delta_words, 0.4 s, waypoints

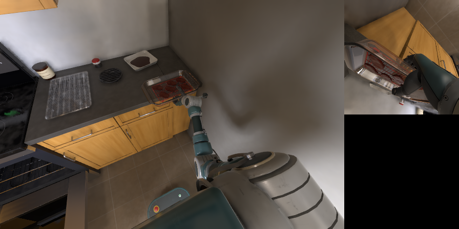R 36 610 609, -45 0 89, 0 100 0, 78, tips 15 0 124, 21 93 125, 4 93 125, -12 93 122, -28 95 107. Base. Head -25 55. Camera 1552, 0 82 57, 100 0 0

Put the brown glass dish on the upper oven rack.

R right 0 tipaway 0 close 19t500510500i500489500m500491500r500491500l500494502 B500500500 E500500
